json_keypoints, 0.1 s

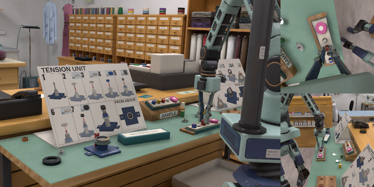R 431 144 53, 0 0 -100, -74 -67 0, 18. Base. Camera -927 457 410, 98 -2 -19, -1 -100 5
{"arm": {"points": [430.6, 143.2, 173.4, 444.9, 156.6, 53.5, 416.5, 131.0, 53.3]}, "base": [0.0, 0.0, 0.000]}

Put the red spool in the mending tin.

{"arm": {"points": [430.5, 143.1, 168.4, 441.4, 153.4, 48.5, 420.1, 134.2, 48.3]}}
